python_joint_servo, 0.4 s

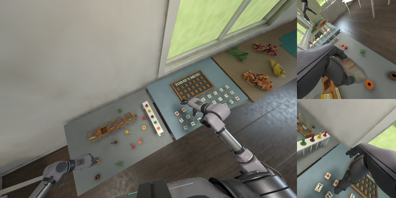R joints -27 42 131 35 -58 1, 349 -329 1091, 0 0 -100, 91 42 0, 96, tips 15 -12 123, 26 105 124, 5 106 125, -16 106 122, -40 102 103. L joints -47 60 108 90 -51 -92, 138 420 952, -6 5 -100, -8 100 6, 48, tips 17 -13 124, 23 -76 125, 5 -76 125, -12 -43 56, -28 -41 50. Torso joints 702. Base. Camera 214 -11 1789, 35 -7 -93, -20 -98 0
right.servo_j([-0.478, 0.725, 2.291, 0.619, -1.018, 0.022])
right.gripper.move(0.096)
right.move_thumb(0.015, -0.012, 0.123)
right.move_index(0.026, 0.105, 0.124)
right.move_middle(0.005, 0.106, 0.125)
right.move_ring(-0.016, 0.106, 0.122)
right.move_little(-0.040, 0.102, 0.103)
left.servo_j([-0.816, 1.044, 1.887, 1.566, -0.886, -1.605])
left.gripper.move(0.048)
left.move_thumb(0.017, -0.013, 0.124)
left.move_index(0.023, -0.076, 0.125)
left.move_middle(0.005, -0.076, 0.125)
left.move_ring(-0.012, -0.043, 0.056)
left.move_little(-0.028, -0.041, 0.050)
torso.move(0.702)
base.move(0.000, 0.000, 0.000)

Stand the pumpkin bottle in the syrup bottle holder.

right.servo_j([-0.480, 0.727, 2.291, 0.619, -1.016, 0.024])
left.servo_j([-0.818, 1.047, 1.889, 1.565, -0.884, -1.602])
left.gripper.move(0.034)
left.move_thumb(0.018, -0.040, 0.119)
left.move_index(0.022, -0.063, 0.123)
left.move_middle(0.005, -0.063, 0.122)
base.move(0.036, -0.017, -0.150)
